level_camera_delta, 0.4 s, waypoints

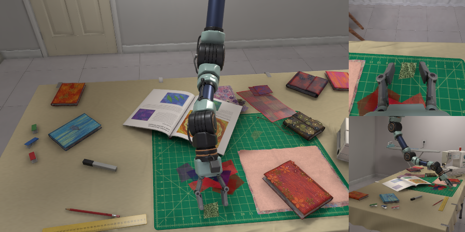R 105 706 430, 11 73 -67, -98 0 -17, 59. Camera 750, -1 65 76, 100 1 0

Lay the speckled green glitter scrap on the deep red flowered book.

R498523502500500500467
